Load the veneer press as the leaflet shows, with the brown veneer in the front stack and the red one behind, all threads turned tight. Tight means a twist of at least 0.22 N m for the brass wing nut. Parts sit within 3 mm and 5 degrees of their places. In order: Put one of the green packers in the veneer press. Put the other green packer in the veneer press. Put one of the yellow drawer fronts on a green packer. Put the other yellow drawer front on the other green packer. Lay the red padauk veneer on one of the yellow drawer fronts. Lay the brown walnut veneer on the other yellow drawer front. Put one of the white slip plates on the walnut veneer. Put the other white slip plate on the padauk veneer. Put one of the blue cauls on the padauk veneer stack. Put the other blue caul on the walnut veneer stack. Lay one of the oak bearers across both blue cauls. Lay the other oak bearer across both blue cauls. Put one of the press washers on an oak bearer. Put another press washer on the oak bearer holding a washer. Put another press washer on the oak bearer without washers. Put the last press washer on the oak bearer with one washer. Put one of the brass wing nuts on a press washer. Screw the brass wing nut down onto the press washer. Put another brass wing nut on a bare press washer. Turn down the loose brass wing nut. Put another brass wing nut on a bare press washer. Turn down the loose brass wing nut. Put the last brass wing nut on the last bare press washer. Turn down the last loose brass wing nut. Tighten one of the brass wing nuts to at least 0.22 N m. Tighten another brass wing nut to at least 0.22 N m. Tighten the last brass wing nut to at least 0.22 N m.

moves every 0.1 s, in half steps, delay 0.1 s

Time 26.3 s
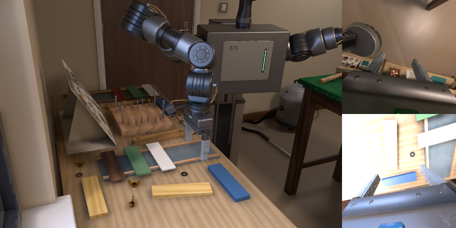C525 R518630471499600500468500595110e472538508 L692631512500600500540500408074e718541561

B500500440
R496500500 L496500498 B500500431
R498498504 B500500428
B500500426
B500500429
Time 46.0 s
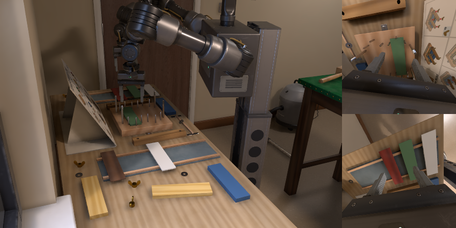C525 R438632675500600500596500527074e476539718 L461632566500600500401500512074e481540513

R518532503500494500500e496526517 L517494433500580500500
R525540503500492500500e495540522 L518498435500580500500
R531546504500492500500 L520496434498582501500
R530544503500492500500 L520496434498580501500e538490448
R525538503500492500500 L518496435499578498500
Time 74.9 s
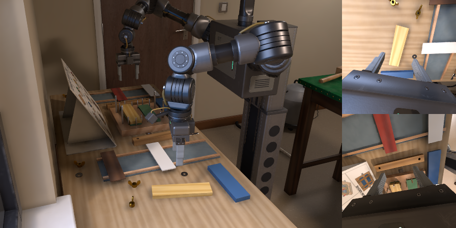C525 R448630635500600500593500537074e469542689 L508635459500600500488500599074e566547463

L504572500e495554484
L503562501e499548487
L503546501e499536491
L503530501e501520494
L500512500e501510497
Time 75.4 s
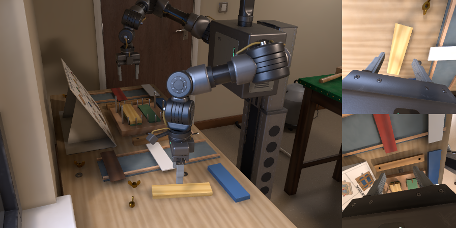C525 R448630634500600500593500537074e470542689 L508650459500600500488500599074e565558460

hold
hold
hold
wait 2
L497516499
L493534497
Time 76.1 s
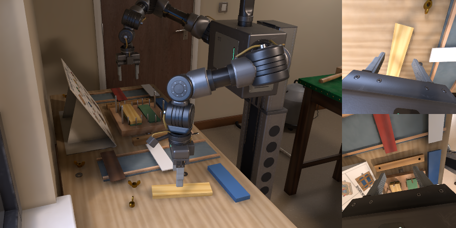C525 R448630634500600500593500537074e469542689 L508651459500600500488500599074e565559460

L493546497
L495550496e489538497
L498542497e495536496
L500530500
L501514502
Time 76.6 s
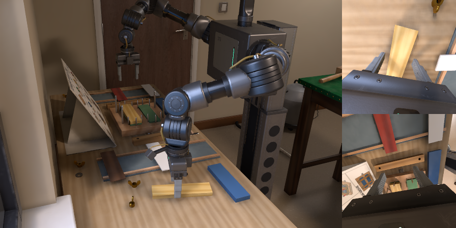C525 R448630634500600500593500537074e469542689 L507662458500600500488500599074e562567460

hold
L500500500
hold
L500500500500500500460
L500500500500500500460
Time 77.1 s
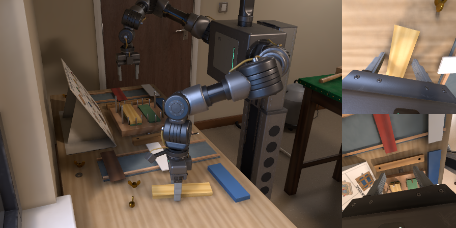C525 R448630634500600500593500537074e469542689 L507663459500600500488500599074e562567459

L500500500500500500460
L500500500500500500460
L501500502500500500460
L501498502500500500490
L500496500500500500490
L498484501500500500490
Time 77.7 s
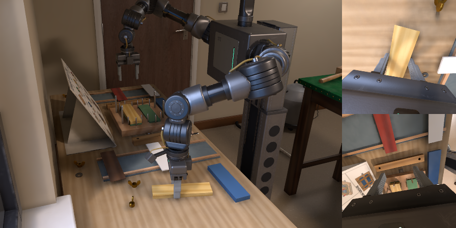C525 R448630634500600500593500537074e469542689 L507663459500600500488500599051e562567459

L497468507500498500500
L495450526500490500500
L491438550500480500500
L485446575499470498500
L480462593499464498500
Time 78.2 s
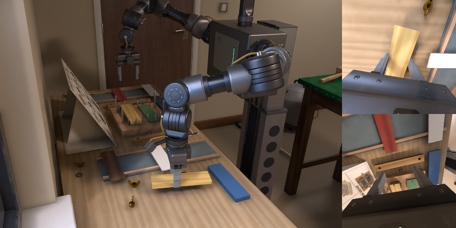C525 R449630634500600500593500537074e469542689 L506652466499600500478500598051e562562461

L476472602500460500500e460478523
L478476601502458499500e455464530
L479476600502458499500e452468532
L479474600500460500500e448478534
L478476601500460500500e446480538
